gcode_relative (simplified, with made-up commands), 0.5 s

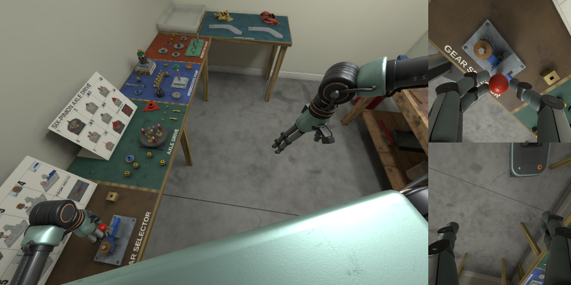R 367 -365 397, 0 0 -100, 0 100 0, 126, tips 0 -75 146, 12 74 147, -12 74 147. L 325 366 155, -1 0 -100, 92 38 -1, 31, tips 0 24 145, 12 -24 146, -12 -23 146. Base. Camera 121 -18 884, 54 -14 -83, -25 -97 0

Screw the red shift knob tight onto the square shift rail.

T2 G91 G1 X-2.0 Y0.4 Z0.4 A0.0 B-0.1 C60.9 S34.4
T2 M100 (index) 0.0 -1.1 0.0
T2 M100 (middle) 0.0 -1.1 0.0
